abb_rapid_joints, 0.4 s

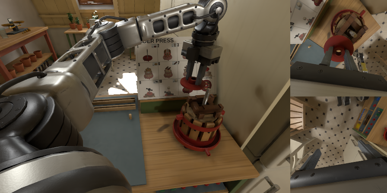R joints -16 133 37 102 -47 94 -146, 369 -283 428, 0 0 -100, 0 100 0, 110. L joints 98 50 -82 83 -86 104 29, 494 299 297, -1 0 -100, -9 -100 0, 33. Torso joints 431. Base. Head 52 37. Camera 94 69 539, 50 63 -60, 78 -62 0
T_ROB_R: MoveAbsJ [-15.8,133.1,37.3,102.1,-46.5,93.8,-146.0], vmax, fine, tool0;
T_ROB_R: g_MoveTo 110.0;
T_ROB_L: MoveAbsJ [97.8,50.2,-82.4,83.4,-86.1,104.5,28.9], vmax, fine, tool0;
T_ROB_L: g_MoveTo 33.0;
Set_torso [430.8];
Set_base [0.0,0.0,0.0];
Set_head [51.6,36.7];

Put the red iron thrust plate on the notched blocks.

T_ROB_R: MoveAbsJ [-15.8,133.1,37.3,102.2,-46.5,93.8,-145.9], vmax, fine, tool0;
T_ROB_L: MoveAbsJ [97.9,39.2,-83.2,72.3,-87.6,103.4,22.3], vmax, fine, tool0;
T_ROB_L: g_MoveTo 22.9;
Set_base [-0.1,-0.1,0.0];
